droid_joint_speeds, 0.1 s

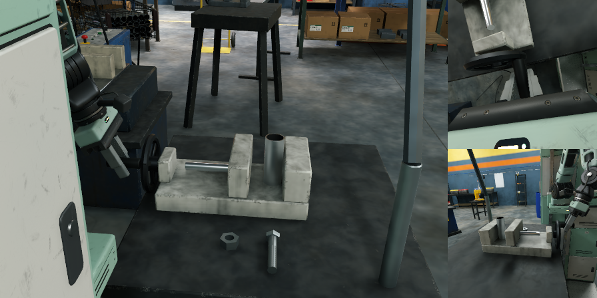R joints -20 19 -8 134 -44 33 142, 582 -134 79, 11 -41 -91, -99 0 -12, 22. Torso joints 730. Camera -233 -413 525, 90 9 -43, 10 -99 1

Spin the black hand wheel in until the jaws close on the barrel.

[-0.20, 0.56, -0.27, -0.01, -0.41, -0.50, 0.55, 0.84, 0.000]
